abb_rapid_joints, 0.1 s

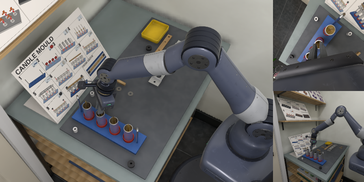R joints -22 49 71 12 48 135, 580 250 140, 13 22 -97, 86 -51 0, 12. Torso joints 588. Base. Camera 102 642 1166, 34 -44 -83, -79 -62 1
MoveAbsJ [-22.2,49.2,71.5,12.1,48.1,135.3], vmax, fine, tool0;
g_MoveTo 11.9;
Set_torso [588.3];
Set_base [0.0,0.0,0.0];

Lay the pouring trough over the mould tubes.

MoveAbsJ [-21.9,47.8,71.2,11.8,49.9,135.3], vmax, fine, tool0;
Set_base [0.0,-0.1,0.0];
